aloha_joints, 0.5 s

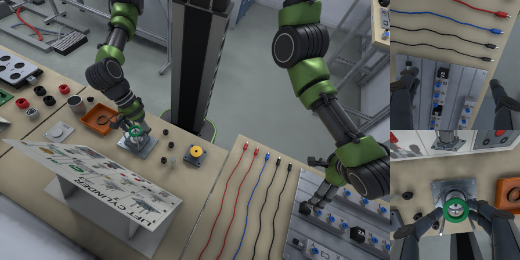R joints -19 4 85 36 -73 110, 470 -21 92, 0 -3 -100, -11 -99 3, 42, tips 0 -30 145, 12 29 146, -12 30 146. L joints 41 32 51 -27 -113 -45, 442 593 140, 0 0 -100, -100 0 0, 126, tips 0 75 145, 12 -74 147, -12 -74 147. Torso joints 845. Base. Camera 807 267 726, -56 -12 -82, -35 93 10
[0.712, 0.566, 0.891, -0.474, -1.979, -0.785, 1.00, 0.000, 0.075, 0.145, 0.012, -0.074, 0.147, -0.012, -0.074, 0.147, -0.339, 0.066, 1.477, 0.626, -1.273, 1.913, 0.33, 0.000, -0.030, 0.145, 0.012, 0.029, 0.146, -0.012, 0.030, 0.146, 0.845, 0.000, 0.000, 0.000]

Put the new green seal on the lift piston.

[0.713, 0.567, 0.889, -0.474, -1.978, -0.785, 1.00, 0.000, 0.075, 0.145, 0.012, -0.074, 0.147, -0.012, -0.074, 0.147, -0.338, 0.078, 1.377, 0.648, -1.200, 1.853, 0.22, 0.000, -0.019, 0.142, 0.012, 0.021, 0.145, -0.012, 0.020, 0.144, 0.845, 0.000, 0.000, 0.000]
